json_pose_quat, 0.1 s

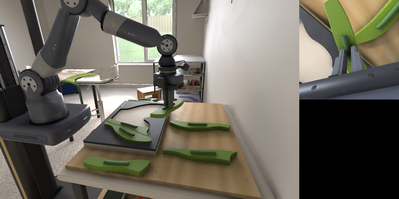R 596 56 97, 2 0 -100, 87 -49 2, 12. Base. Camera 678 -548 348, -24 90 -35, 97 24 -4
{"arm": {"position": [0.596, 0.056, 0.097], "rotation": [0.006, 0.864, 0.504, 0.007], "gripper": 0.012}, "base": [0.000, 0.000, 0.000]}

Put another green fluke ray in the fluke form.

{"arm": {"position": [0.563, 0.041, 0.098], "rotation": [0.010, 0.746, 0.666, 0.010], "gripper": 0.000}}
